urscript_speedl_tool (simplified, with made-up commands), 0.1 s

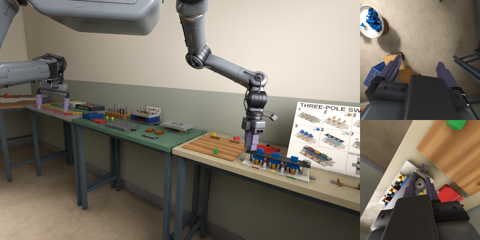R 325 268 785, 1 100 1, -27 0 96, 29. L -591 157 872, -21 97 10, 90 15 41, 94. Base. Camera 334, 1 21 98, 100 -5 0

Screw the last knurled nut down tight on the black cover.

right: speedl(in_tool([0.009, -0.001, 0.000, 0.00, -0.01, -1.94]), a=5)
right: rq_move(176)
left: speedl(in_tool([0.000, 0.000, 0.000, 0.00, 0.00, 0.00]), a=5)
left: rq_move(0)
set_base([0.000, 0.000, 0.00])
